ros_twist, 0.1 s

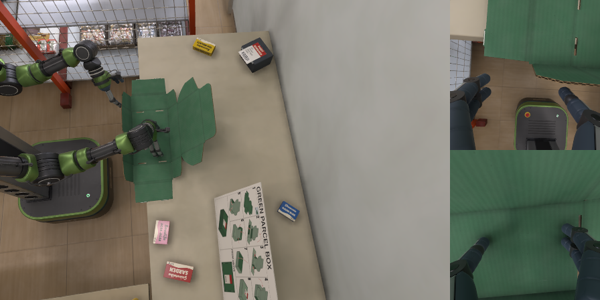R 629 -50 819, 18 -3 -98, -2 -100 2, 112, tips 0 -65 145, 12 64 147, -12 64 147. L 474 196 833, 34 -2 -94, -3 -100 1, 106, tips 0 62 146, 12 -61 147, -12 -61 147. Base. Camera 749 -535 2103, 12 30 -95, 99 -14 8

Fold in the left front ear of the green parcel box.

right_twist: {linear: {x: 0.000, y: 0.000, z: 0.000}, angular: {x: 0.00, y: 0.00, z: 0.00}}
right_gripper: {position: 0.112}
right_thumb: {thumb_x: 0.000, thumb_y: 0.000, thumb_z: 0.000}
right_index: {index_x: 0.000, index_y: 0.000, index_z: 0.000}
right_middle: {middle_x: 0.000, middle_y: 0.000, middle_z: 0.000}
left_twist: {linear: {x: 0.030, y: 0.120, z: -0.020}, angular: {x: 0.07, y: 0.59, z: 0.05}}
left_gripper: {position: 0.112}
left_thumb: {thumb_x: 0.000, thumb_y: 0.000, thumb_z: 0.000}
left_index: {index_x: 0.000, index_y: 0.000, index_z: 0.000}
left_middle: {middle_x: 0.000, middle_y: 0.000, middle_z: 0.000}
cmd_vel: {linear: {x: 0.000, y: 0.000}, angular: {z: 0.00}}
